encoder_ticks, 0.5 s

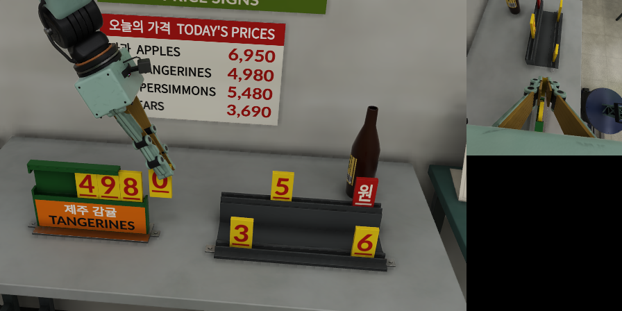R joints -5 41 109 136 -41 132, 762 -95 178, 1 -46 -89, -100 1 -1, 9. Torso joints 147. Camera -213 -292 774, 87 5 -50, 7 -100 3
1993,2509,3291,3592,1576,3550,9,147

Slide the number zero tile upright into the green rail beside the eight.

1953,2512,3281,3620,1556,3559,0,147
